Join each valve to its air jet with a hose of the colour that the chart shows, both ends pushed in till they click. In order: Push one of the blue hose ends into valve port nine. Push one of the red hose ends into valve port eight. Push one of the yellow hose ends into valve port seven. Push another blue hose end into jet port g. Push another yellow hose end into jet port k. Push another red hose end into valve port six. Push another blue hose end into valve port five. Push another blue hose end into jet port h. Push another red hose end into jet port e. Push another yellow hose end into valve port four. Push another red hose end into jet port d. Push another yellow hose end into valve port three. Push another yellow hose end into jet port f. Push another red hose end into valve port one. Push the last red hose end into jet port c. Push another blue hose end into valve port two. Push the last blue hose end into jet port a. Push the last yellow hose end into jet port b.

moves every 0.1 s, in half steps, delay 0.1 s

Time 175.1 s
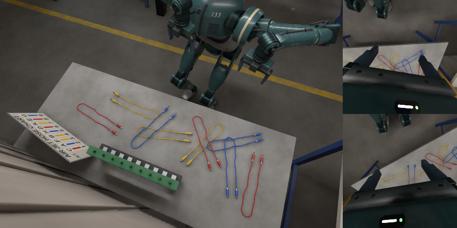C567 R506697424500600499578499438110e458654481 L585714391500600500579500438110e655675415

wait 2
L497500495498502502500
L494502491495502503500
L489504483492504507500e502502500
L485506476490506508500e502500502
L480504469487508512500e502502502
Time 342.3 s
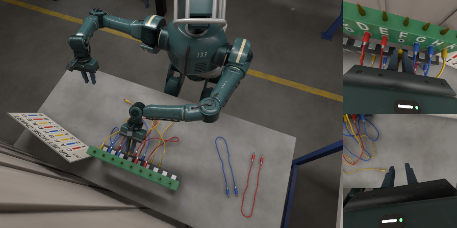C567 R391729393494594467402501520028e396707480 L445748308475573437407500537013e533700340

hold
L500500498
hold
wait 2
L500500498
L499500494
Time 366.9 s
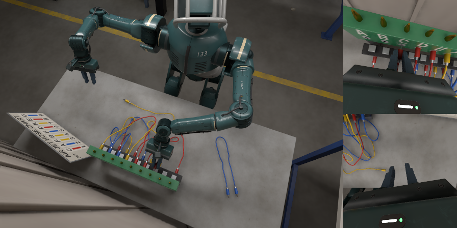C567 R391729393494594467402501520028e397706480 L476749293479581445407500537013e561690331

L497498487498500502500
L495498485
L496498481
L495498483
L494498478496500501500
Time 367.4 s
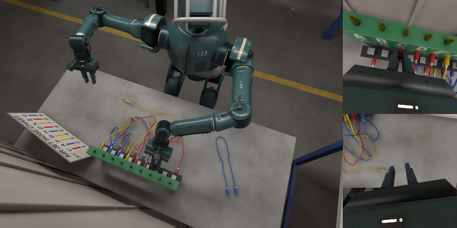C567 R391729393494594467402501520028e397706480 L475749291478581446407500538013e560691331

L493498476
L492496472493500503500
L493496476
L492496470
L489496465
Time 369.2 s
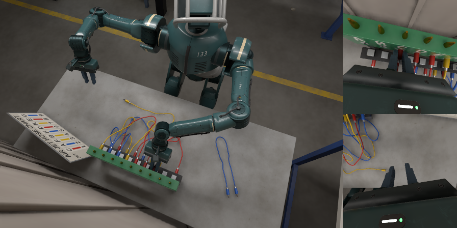C567 R391729393494594467402501520028e397706480 L474749290479581445407501537013e559691331

hold
hold
hold
L503494507
L506484518
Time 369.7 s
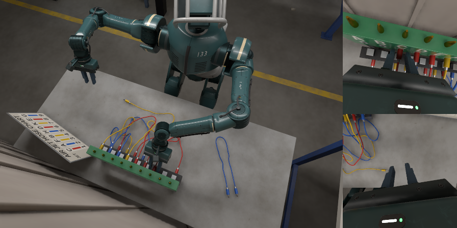C567 R391729393494594467402501520028e397706480 L474749290479581446407500537028e559691331

L527472528500498500500
L558464535500494500500
L589474525500490500500
L610496501500486500500e590484501
L619518480500482500500
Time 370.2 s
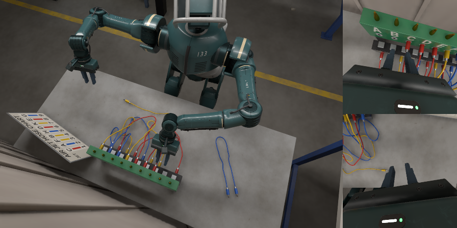C567 R391729393494594467402501520028e397706480 L486743297480581445406500534028e570687330

L620526472500482500500
L621530470500482500500
L619532468498482500500
L616534465498482500500e581518521
L616536463500482500500e576516526
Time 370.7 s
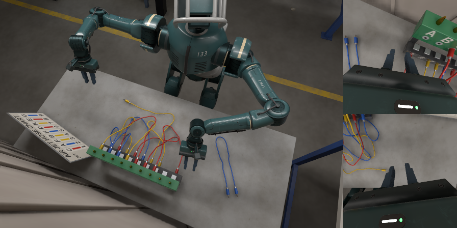C567 R391729393494594467402501520028e397706480 L517749290489580441402500518028e596690333

L614536465500482500500e573518530
L614538465498482500500e565524530
L612542464498482500500e559522531
L610550464500484500500
L588560470500488500500
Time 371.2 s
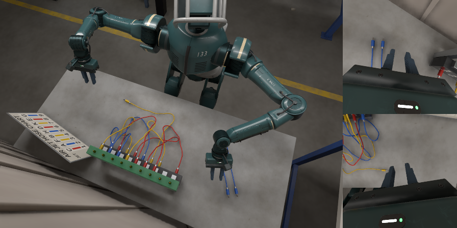C567 R391729393494594467402501520028e397706480 L548759280499580439400500501028e615695341

L556570475498492500500
L528566483
L510548490500498498500
L501526496
L498510498
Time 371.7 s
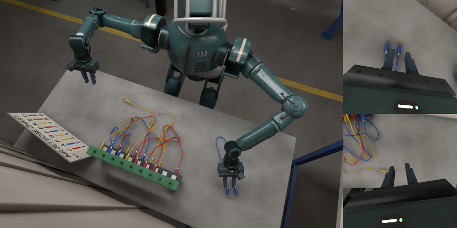C567 R391729393494594467402501520028e397706480 L562775274504579439400500494028e619702343

hold
hold
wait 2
L501506494
L501514486498498502500
L501526478
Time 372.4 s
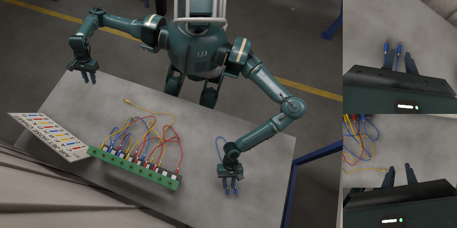C567 R391729393494594467402501520028e397706480 L562777273504579439400501494028e618702342

L501530474498498502500e482506488
L502528480
L500520490
L501512496
hold
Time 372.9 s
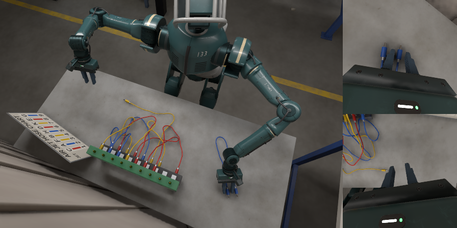C567 R391729393494594467402501520028e397706480 L562784268504579438400500492028e614705340

hold
hold
L500500500500500500472
hold
hold
hold
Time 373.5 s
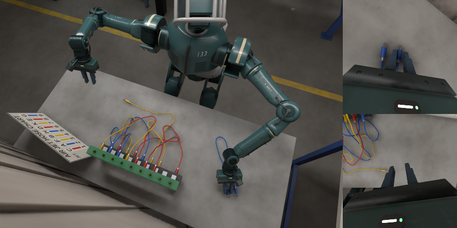C567 R391729393494594467402501520028e397706480 L562784268504579438400500492014e614705340

hold
hold
L498490502
L493474505
L481448510
L464416517
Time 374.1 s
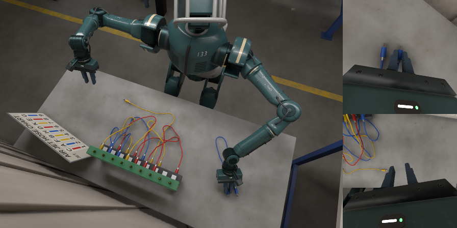C567 R391729393494594467402501520028e397706480 L562782268504578438400500492012e614704340

L444404525500506500500e491462496
L421414536500512500500e478462489
L407430544500518498500e470466486
L398440548500522500500e457472481
L394450549500522500500e453474480
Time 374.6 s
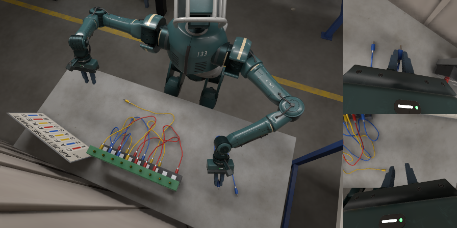C567 R391729393494594467402501520028e397706480 L545760277499578438400500501012e611695338

L391456551500522500500e445476478
L389460552500524500500e439478479
L389466552500526500500e432476482
L389482552500526500500
L389506552502526500500
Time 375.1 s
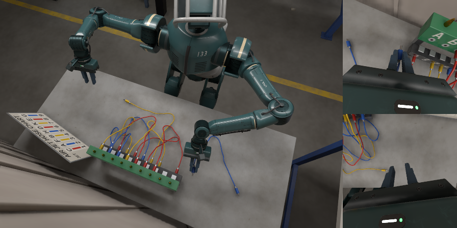C567 R391729393494594467402501520028e397706480 L516748290486578439403500523012e596689333

L410544540502520500500
L446586523500512500500e448536487
L474606509
L480600506500502502500
L478576506
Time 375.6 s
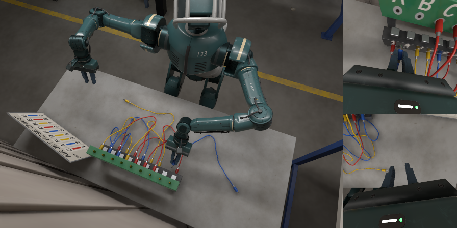C567 R391729393494594467402501520028e397706480 L496763299478579443407500537012e579695329

L478546508
L482520506
hold
L498500500
hold
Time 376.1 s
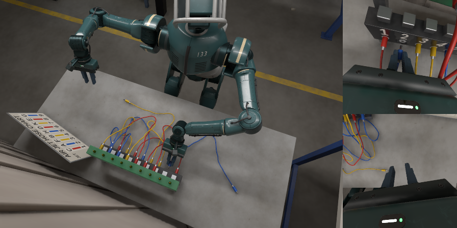C567 R391729393494594467402501520028e397706480 L491774300477579443407500537012e573703328

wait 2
L498498498
L497498495
L495496493
L496496491
L496496489
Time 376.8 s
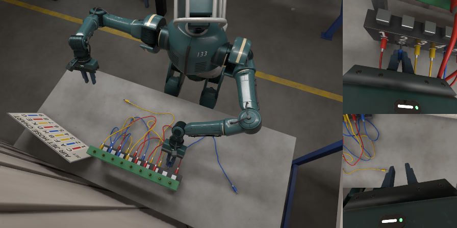C567 R391729393494594467402501520028e397706480 L491773299477579443407500537012e573703328

L496500489
L494500489498500500500
L494500489
L495498487
L495498485498500502500
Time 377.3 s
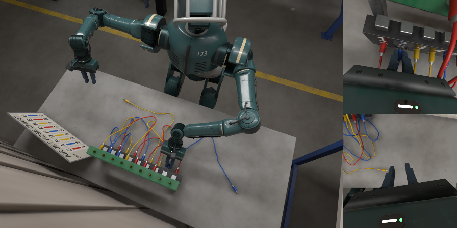C567 R391729393494594467402501520028e397706480 L490773297477579443407500537012e572703329

L494498482e492496500
L494498482
L492498480496500501500
L491498476
L489496473493500503500
